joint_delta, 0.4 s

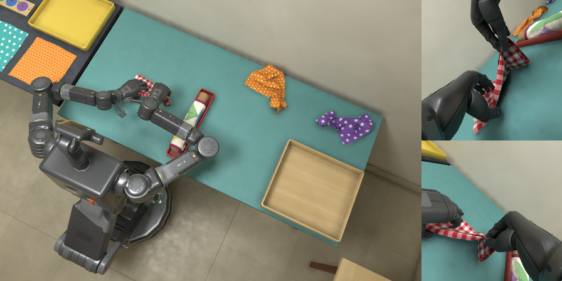R joints 90 36 -78 124 37 -88 76, 514 -67 104, 25 3 -97, 96 13 25, 0, tips 15 37 126, 20 51 126, 4 51 126, -13 47 122, -28 49 109. L joints 71 42 -78 126 17 -65 65, 500 44 29, 35 -17 -92, -83 40 -39, 45, tips 15 -17 124, 21 -77 125, 4 -77 125, -13 -77 122, -28 -79 109. Torso joints 186. Base. Camera -3 -558 1626, 26 11 -96, 42 -91 1

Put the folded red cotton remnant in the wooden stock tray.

Rt502519493i499489496m501494497r500500500l500501500 L487475507472452497518501t500500500i500500500m500500500r500500500l500500500
